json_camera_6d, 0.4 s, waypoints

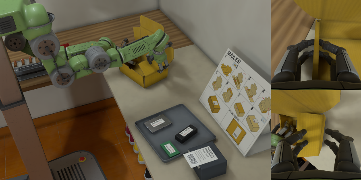R 115 -135 1881, 2 40 91, 66 69 -31, 49, tips 19 -33 146, 18 33 147, -18 33 147, -18 -32 146. L -8 -183 2114, 64 23 73, 61 42 -67, 3, tips 19 11 143, 18 -8 143, -18 -9 143, -18 10 143. Base. Camera 1134, -10 -80 -59
{"right": {"position": [0.115, -0.135, 1.881], "rotation": [0.754, -0.606, 0.255, 0.657, 0.686, -0.313], "gripper": 0.049, "thumb": [0.019, -0.033, 0.146], "index": [0.018, 0.033, 0.147], "middle": [-0.018, 0.033, 0.147], "ring": [-0.018, -0.032, 0.146]}, "left": {"position": [-0.008, -0.183, 2.114], "rotation": [0.466, -0.875, -0.128, 0.609, 0.422, -0.671], "gripper": 0.003, "thumb": [0.019, 0.011, 0.143], "index": [0.018, -0.008, 0.143], "middle": [-0.018, -0.009, 0.143], "ring": [-0.018, 0.010, 0.143]}, "base": [0.000, 0.000, 0.000]}

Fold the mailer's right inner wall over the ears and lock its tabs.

{"right": {"position": [0.102, -0.126, 1.916], "rotation": [0.726, -0.657, 0.204, 0.677, 0.629, -0.381], "gripper": 0.049, "thumb": [0.019, -0.033, 0.146], "index": [0.018, 0.033, 0.146], "middle": [-0.018, 0.033, 0.147], "ring": [-0.018, -0.035, 0.147]}, "left": {"position": [-0.010, -0.174, 2.124], "rotation": [0.445, -0.882, -0.154, 0.615, 0.425, -0.664], "gripper": 0.000, "thumb": [0.019, -0.008, 0.133], "index": [0.018, 0.018, 0.127], "middle": [-0.018, 0.019, 0.126], "ring": [-0.018, -0.018, 0.126]}, "base": [0.000, 0.000, 0.000]}
